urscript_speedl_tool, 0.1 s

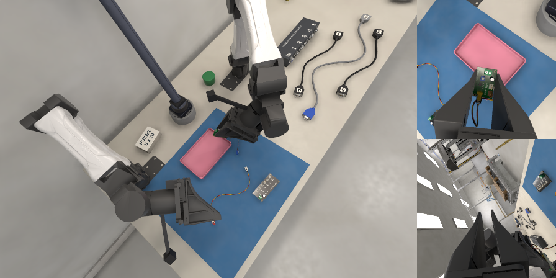R -62 523 49, 98 20 9, -22 93 31, 15. L -54 573 305, -59 79 -16, 16 31 94, 29. Camera 701, -13 89 43, 99 15 0

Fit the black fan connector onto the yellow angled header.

speedl(in_tool([0.000, 0.000, 0.000, 0.00, 0.00, 0.00]), a=5) # right
rq_move(203) # right
speedl(in_tool([0.063, -0.058, 0.180, -0.52, -0.11, -0.07]), a=5) # left
rq_move(170) # left
